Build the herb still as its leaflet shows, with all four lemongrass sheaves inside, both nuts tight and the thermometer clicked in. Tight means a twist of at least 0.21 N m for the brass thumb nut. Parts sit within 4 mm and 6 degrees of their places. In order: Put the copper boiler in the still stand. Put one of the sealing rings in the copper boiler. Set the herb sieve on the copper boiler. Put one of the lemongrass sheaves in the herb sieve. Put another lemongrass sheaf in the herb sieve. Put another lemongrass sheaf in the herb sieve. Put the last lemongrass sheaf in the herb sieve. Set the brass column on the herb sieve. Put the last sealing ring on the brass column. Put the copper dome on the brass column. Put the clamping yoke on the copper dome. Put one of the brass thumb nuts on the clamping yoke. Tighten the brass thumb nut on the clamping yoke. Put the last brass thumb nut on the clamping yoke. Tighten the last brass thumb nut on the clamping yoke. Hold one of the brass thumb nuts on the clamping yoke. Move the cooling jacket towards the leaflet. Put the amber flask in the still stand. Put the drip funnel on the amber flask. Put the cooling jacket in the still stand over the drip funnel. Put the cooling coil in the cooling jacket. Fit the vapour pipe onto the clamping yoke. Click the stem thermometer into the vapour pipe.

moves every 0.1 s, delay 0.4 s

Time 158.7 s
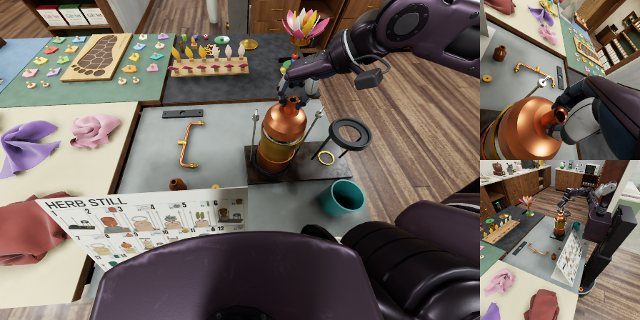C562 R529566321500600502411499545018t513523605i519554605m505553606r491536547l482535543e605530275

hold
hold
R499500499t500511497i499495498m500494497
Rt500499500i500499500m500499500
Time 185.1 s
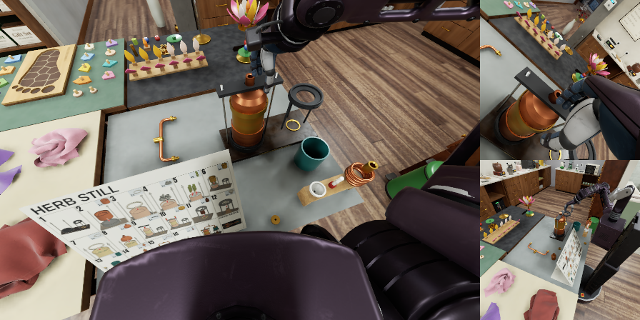C562 R512557328501600502468499595048t513510605i518570605m504571605r490571602l477570592e585510288

hold
Rm500501500
R499499500
R499496500e501496499
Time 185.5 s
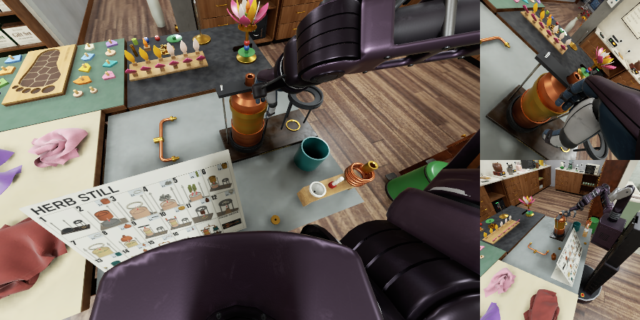C562 R513568320501600501468499595035t513518604i518564606m504567605r490568602l477570592e587513288

R499490500e501490499
R499483499e500483499
R499477499e501479499
R499472499e501476498
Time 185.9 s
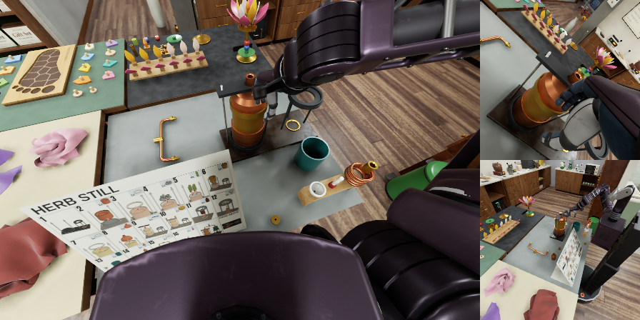C562 R514568321501600501468500595044t513511604i518568605m504567605r490568602l477570592e587513288

R499474500e501477499
R499476500e501477499
R499478500e500478500
R499477499e500478499
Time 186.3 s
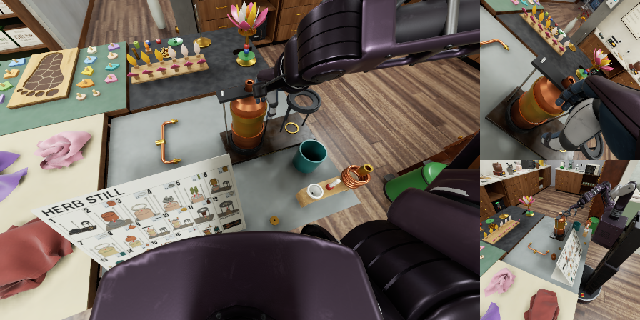C562 R514567321501600501467500595044t513511604i518568605m504568605r490568602l477570592e588511288

R499478499e501479499
R499479499e501480500
R499478499e500479500
R498479499e500479500
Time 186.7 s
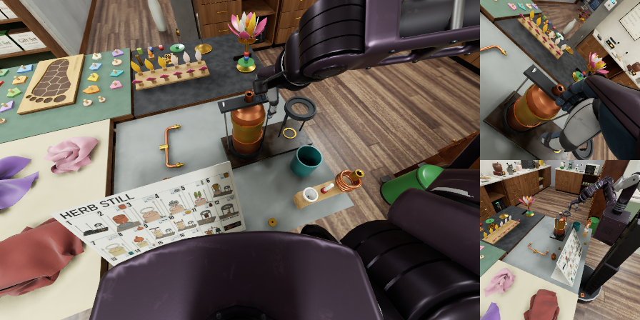C562 R514567321501600501468500595044t513511604i518568605m504568605r490568602l477570592e587511288

R498480500e500480500
R499483500e501481501
R499488499e501485502
Re501492501
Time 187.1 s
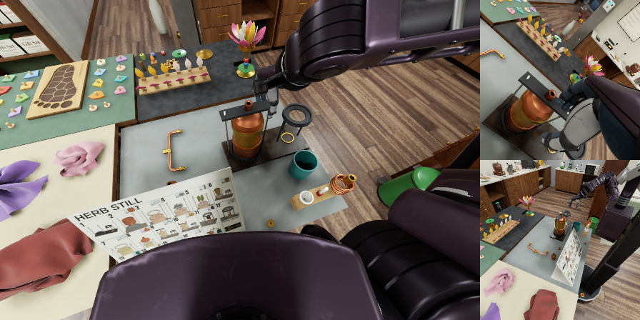C562 R514566320501600501468500595044t513511604i518568605m504568605r490568602l477570592e587511288

hold
hold
R499499500
hold
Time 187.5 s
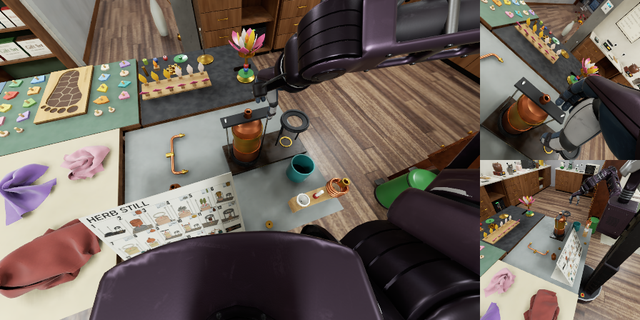C562 R514568321501600501468499595044t513511604i518568605m504568605r490568602l477570592e587513288

R500504501500499500500
R502524507500494501500
R507544512500489502500
R515553510500488501500
R520554503501488501500e524537491
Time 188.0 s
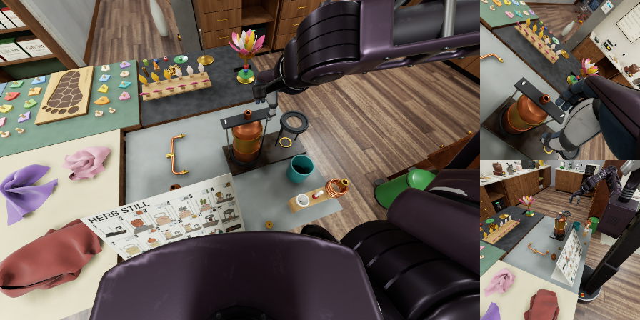C562 R514568321501600501468500595044t513511604i518568605m504568605r490568602l477570592e587513288

R522553495501488501500
R522553490501488500500
R520553489501488499500e519539483
R517554489501487499500
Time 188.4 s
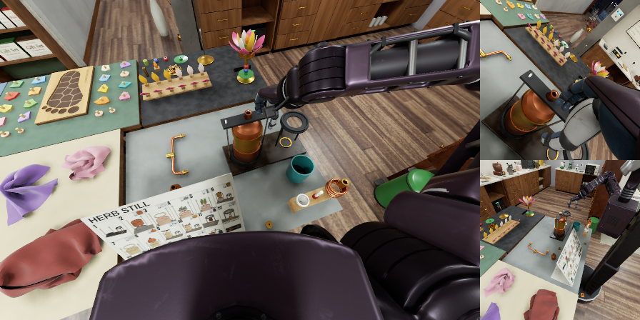C562 R518586324499600500454499589044t513511604i518568605m504568605r490568602l477570592e595528288

R511555487501486499500
R506555485501486498500e503533494
R500554481501485498500e499532499
R495552477500484499500e495529503
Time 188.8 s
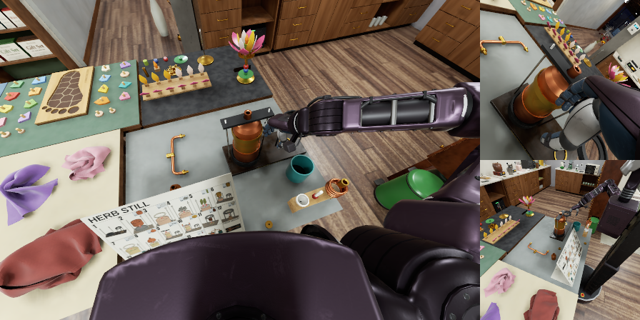C562 R527609321499600502439498579044t513511604i518568605m504568605r490568602l477570592e602544282

R492548470500484499500e493527504
R492543462500485499500
R493536456500485499500
R495530451499486499500
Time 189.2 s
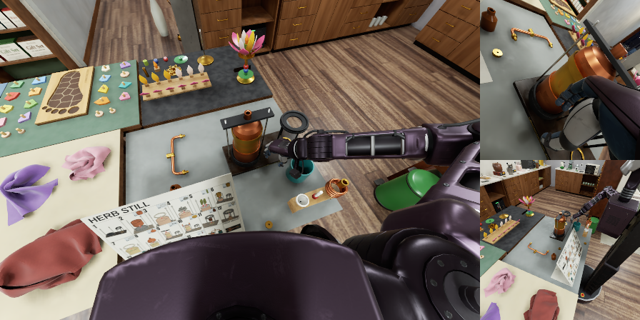C562 R529632314501600503423499564044t513511604i518568605m504568605r490568602l477570592e602556282

R498523447499486500500
R500518445499486501500
R502518447498487501500
R503520451498488500500e502514487
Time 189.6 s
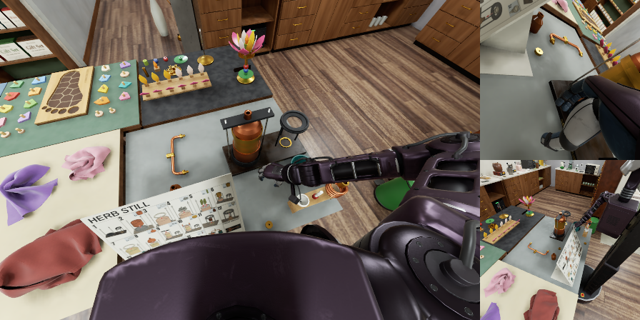C562 R527648301502600503412500548044t513511604i518568605m504568605r490568602l477570592e601565281

R503523463498491500500e499515490
R502522475499494501500e498514492
R501514488e499508495
Re500502499
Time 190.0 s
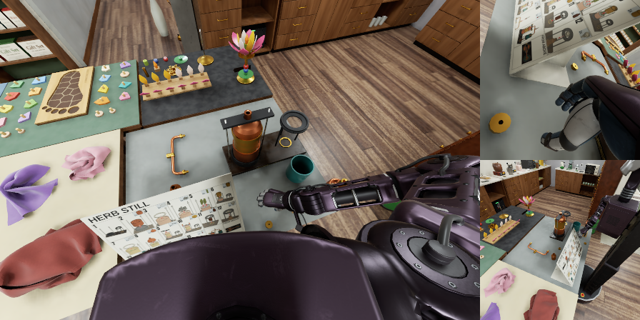C562 R527658276501600501404500527044t513511604i518568605m504568605r490568602l477570592e602575274

hold
R499500500
hold
hold
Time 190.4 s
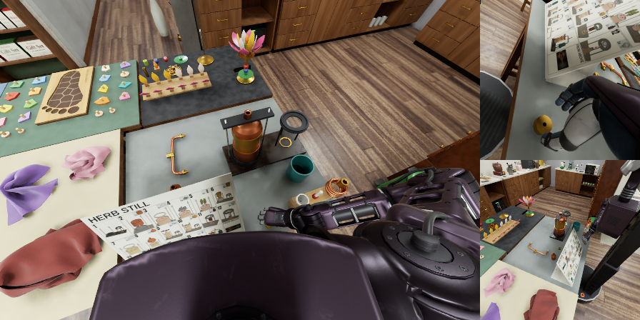C562 R528665267500600500402500520044t513511604i518568605m504568605r490568602l477570592e602578271

hold
hold
R499500501
hold
R499500501
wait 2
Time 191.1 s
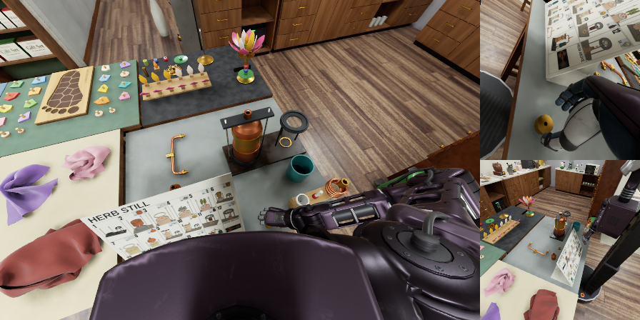C562 R528665267500600500402500520044t513511604i518568605m504568605r490568602l477570592e602578272

R499501500
R499508500500499500500
R499515499
R499518499
R500516499
R500511500
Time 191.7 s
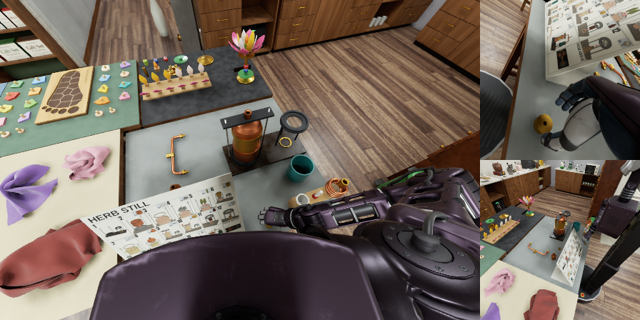C562 R528665267500600500402500520044t513511604i518568605m504568605r490568602l477570592e601579272

R499507500500500499500
hold
R499501500
hold
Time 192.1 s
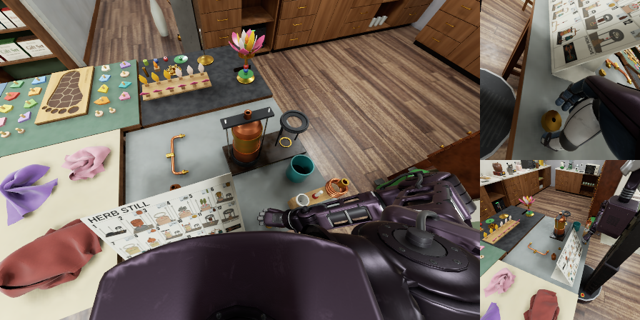C562 R528672267500600500402500519044t513511604i518568605m504568605r490568602l477570592e600583271

hold
R499499500t500505500i500495500m500495500r500495500l500495500
R499498500
Rt500505500i500495500m500495500r500495500l500495500
Rt500504500i500494500m500495500r500495500l500495500
Rt500504500i500494500m500495500r500495500l500495500
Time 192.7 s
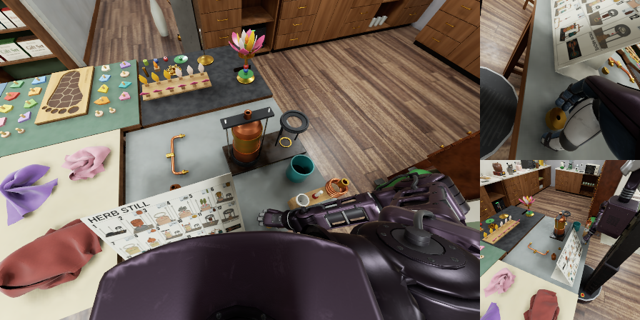C562 R528674267500600500402500519044t513511604i518568605m504568605r490568602l477570592e599584271

Rt499504500i500494500m500495500r500495500l500495500
Rt499504500i500494500m500495500r500495500l500495500
Rt500504500i500499500m500495500r500495500l500495500
Rt500499500m500495500r500494500l501495500
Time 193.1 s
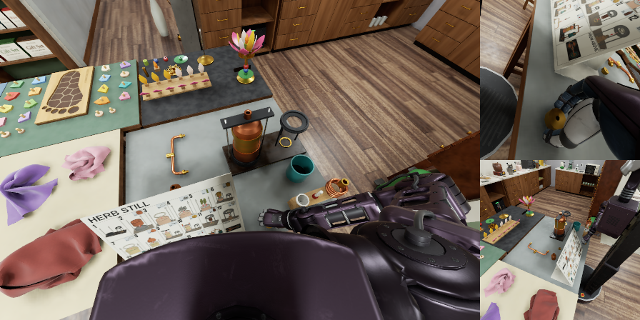C562 R528673267500600500402500519031t513517604i518560606m504560605r490561602l476562592e599584271

R500499500t500504499i500496499m500500499r500494500l501495500
R500496500t501511498i500492498m500499499
R499491500t501513497l500498500
R499482500m500497499
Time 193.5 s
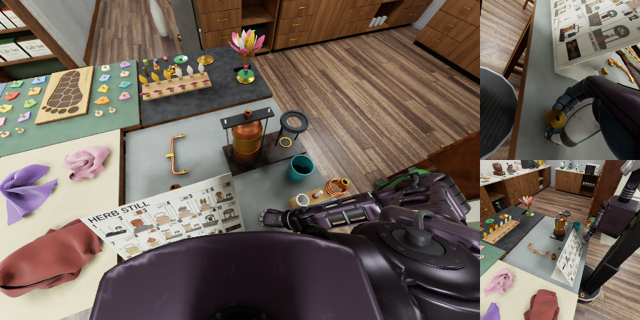C562 R528673267500600500402500519025t512519605i518557606m504556606r490555602l476556592e599584271

R499476500i499492498m500496499r500499500l500499500
R499483500t501512498i499491498m500495499
Rt501513497m500495498l500499500
R499499500t501515496i499490497
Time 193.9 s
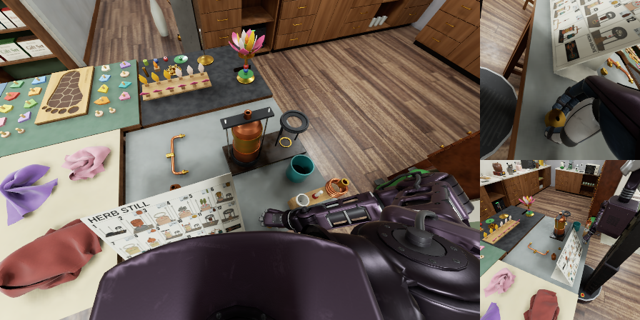C562 R528672267501600500402501519023t512520604i518555606m503556605r490550602l477552592e599583271

hold
R499496501
R499478505500504500500
R499458511500508500500
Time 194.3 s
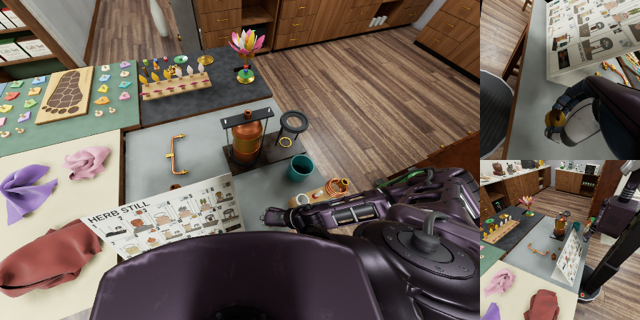C562 R528665267501600500402500519022t512520604i518555606m503556605r490549602l477551592e601578272

R498450520499510500500
R498453528499511500500e512471495
R497457536500511500500e509477494
R497461540500510501500
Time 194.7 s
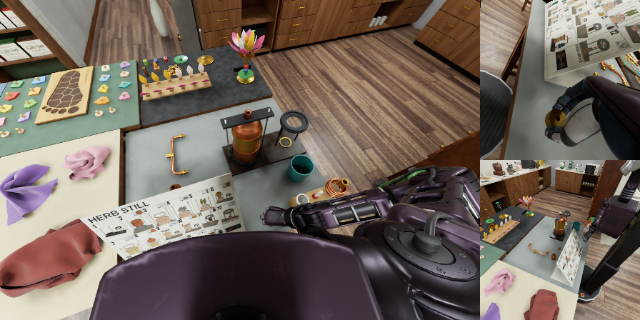C562 R528659269500600500403500523022t512521604i518555606m503556605r490549602l477551592e604573271

R497465543500510501500
R497468546500511500500
R497468547500511500500
R497468546500510500500
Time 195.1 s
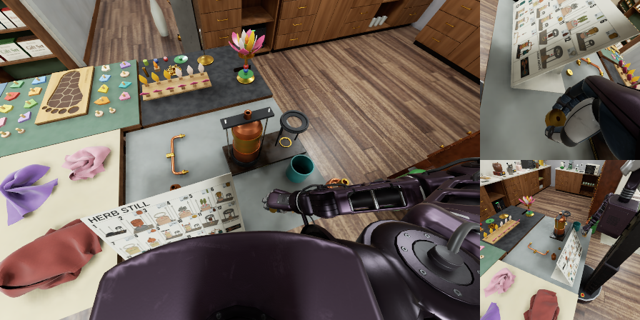C562 R528640281500600499407500538022t512521604i518555606m503556605r490549602l477551592e608563270

R498468545500510500500
R498468546500511500500e493479516
R497468546500511500500
R497468546500510500500
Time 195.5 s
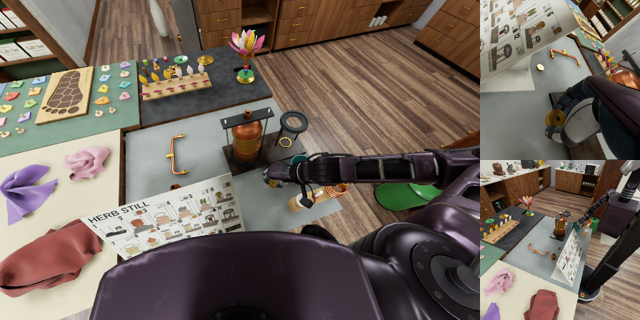C562 R527628298499600499413500550022t512521604i518555606m503556605r490549602l477551592e607557273

R497468546500511500500
R497468546500511500500
R497467546500511500500
R497468545501510500500
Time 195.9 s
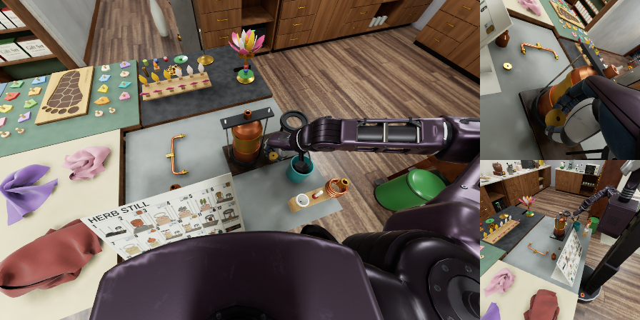C562 R526614317499600499422500562022t512521604i518555606m503556605r490549602l477551592e604549280

R498470545501510500500
R498477542500510500500e482487517
R498496531500508500500e484493515
R498514518501505499500e489503511
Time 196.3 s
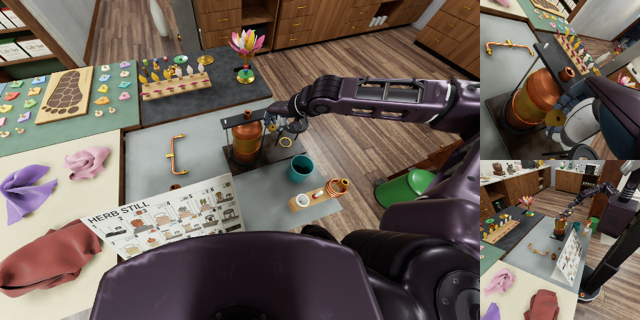C562 R526599339498600498434501575022t512521604i518555606m503556605r490549602l477551592e597541289

R499515507
hold
hold
R499499499
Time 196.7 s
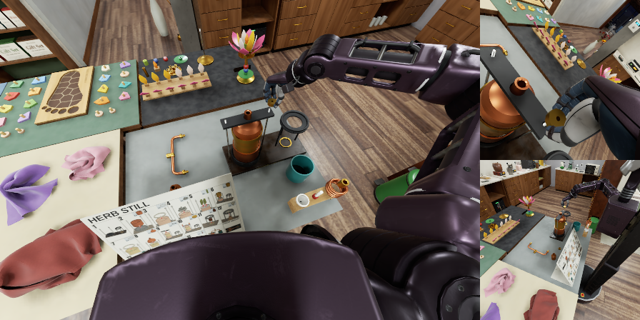C562 R525593353498600497443501582022t512521604i518555606m503556605r490549602l477551592e591537294

hold
R498500499
R498500497500500501500
R498501496
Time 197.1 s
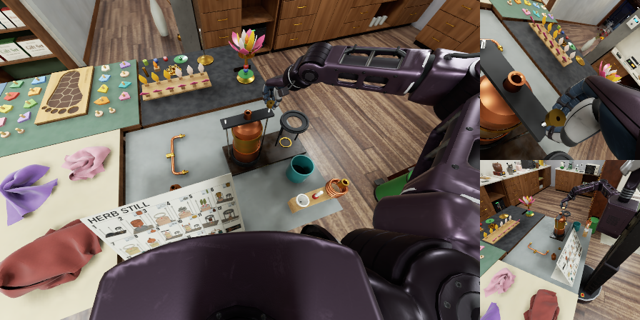C562 R525597356499600498444500583022t512521604i518555606m503556605r490549602l477551592e590539296

R498504497500500501500
R499508498
R499509499
R499508499499503500500
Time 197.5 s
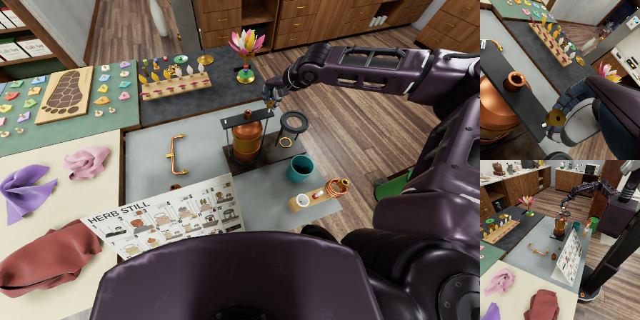C562 R525597355498600499444500583022t512521604i518555606m503556605r490549602l477551592e590539296

R499505499499515500500
R499502499499528499500
R499500499500534499500
R499500499500533499500
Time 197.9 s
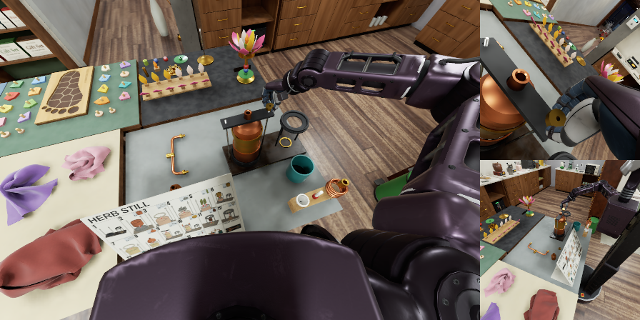C562 R525600355497600498445500583022t512521604i518555606m503556605r490549602l477551592e590541296

R499499499500522500500
hold
hold
hold
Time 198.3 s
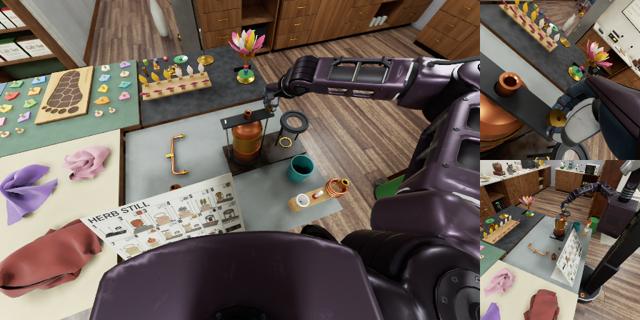C562 R525601355497600498480501598022t511521604i518555606m503556605r490549602l477551592e587542299

hold
R499500498t503511498i500492498m500496499
Rt501504500i500497500m500498500
Rt500499500i500501500m500501500r500501500l500501500
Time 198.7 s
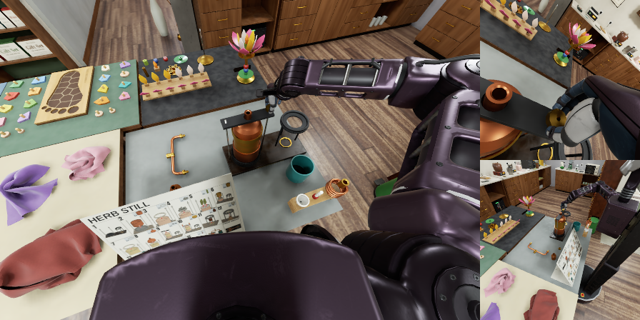C562 R525601355497600499493501600022t511521604i518555606m503556605r490549602l477551592e586542300

Rt500497500i500503500m500503500r500504500l500504500
Rt500495499i500505499m500505499r500506500l500506500
Rt501495500i499507500m500506500r500510500l499512500
Rt501497500i499505500m500503500r500509500l500510500
Rt501500500i500502500r500508500l500507500
R502499500500501499500
R515500500500501498500
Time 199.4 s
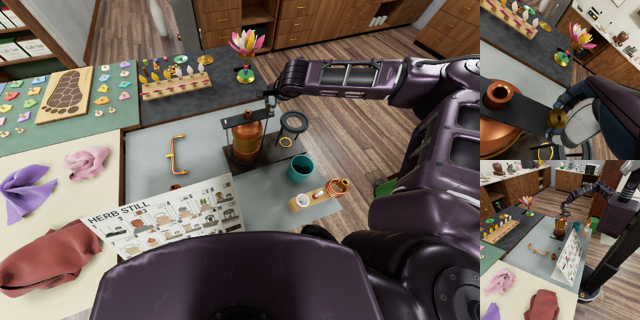C562 R525601355497600499493501600033t511516604i518561605m503562605r490555602l477558592e586542300

R525501501501500496500e513497489
R509501505
R482500509
R459500504
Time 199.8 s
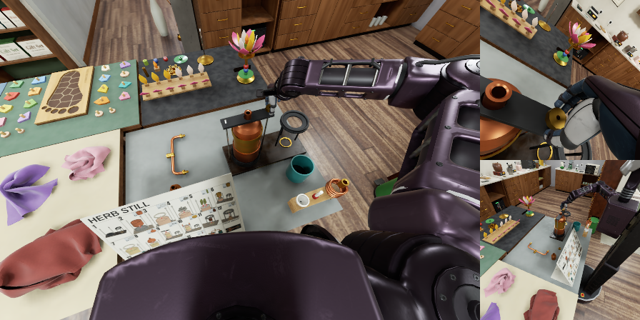C562 R527601355498600498494501600034t512516604i518563606m503563605r490563602l477564592e587542299

R454499495
R469499486t505505500e484497510
R494500482
R524499486
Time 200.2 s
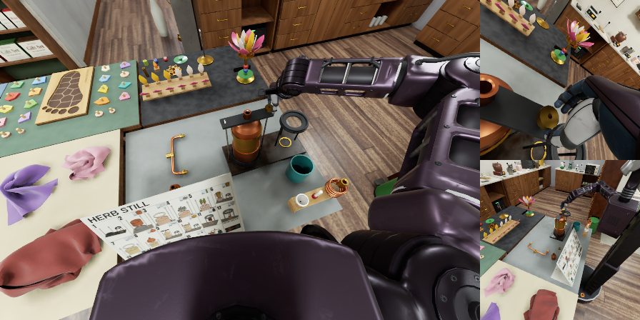C562 R523602358500600499494501600039t508512604i518563605m503563605r490563602l477564592e582542302

R542498495
R543500505r499496499
R530500511
R500500513i499496500
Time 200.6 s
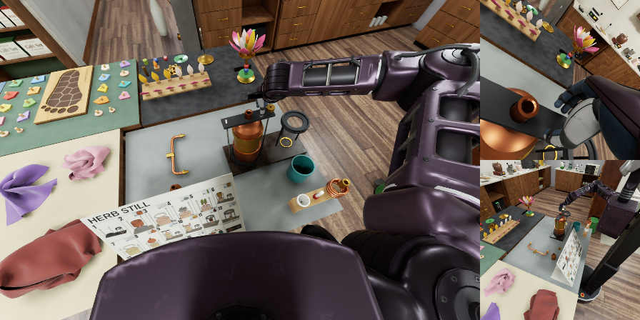C562 R520601352500600500493500600034t513516604i518563605m503563605r490567603l477564592e583541302

R472500512e476497519
R456500503e470496522
R455499493t501501500
R476499485
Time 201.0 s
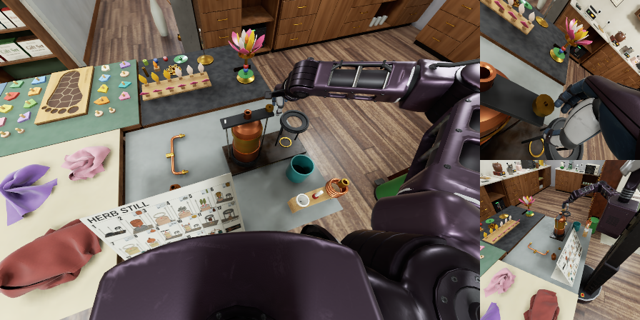C562 R530602357500600499493501600034t513516604i518563606m503563605r489563602l477564592e587542298

R502499482
R529500488
R543499497
R540500506m500499500e524499481
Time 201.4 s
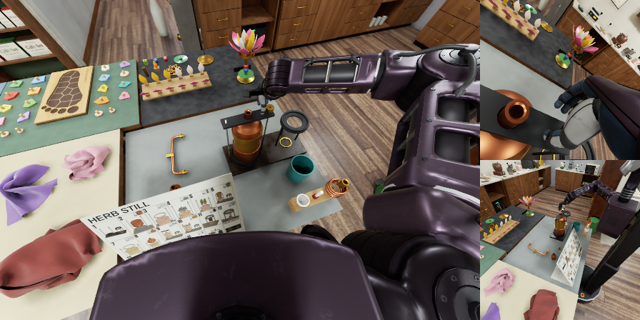C562 R516602355501600499493501600035t513516604i518562606m503563605r489563602l477564592e579541305

R524500512m500495499
R494499514m500499500
R467500510
R455501500
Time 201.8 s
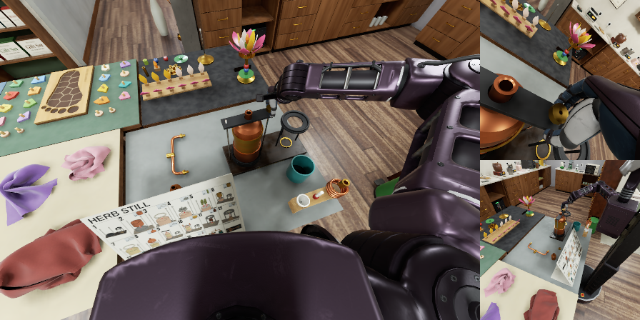C562 R530602354500600499493501600036t513516604i518565606m503564605r489563602l477564592e589541297

R458500490e474499517
R480500484e492497505
R508499483
R533499490
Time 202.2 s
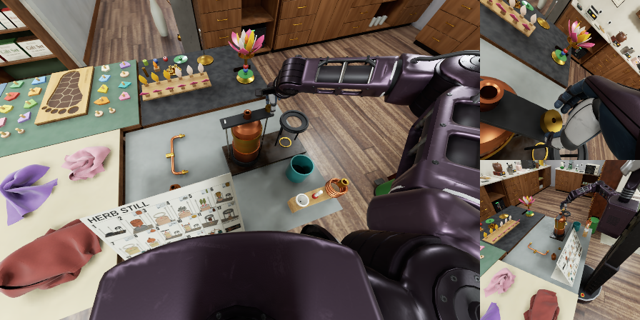C562 R521602357501600499493501600037t510513604i518563606m503563605r489563602l477564592e581542303

R545499500
R538500508r500495500
R519500513m500496499
R488499513i500498499e486496511
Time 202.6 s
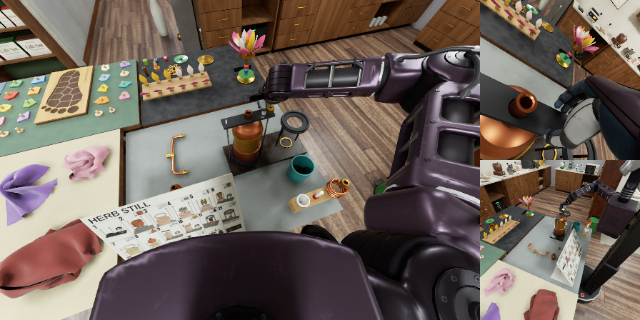C562 R520602352500600500493500600034t513516604i518563606m503563605r490567602l477564592e581541303

R462500508m501500500
R454500498m500501500
R461499489
R488499484
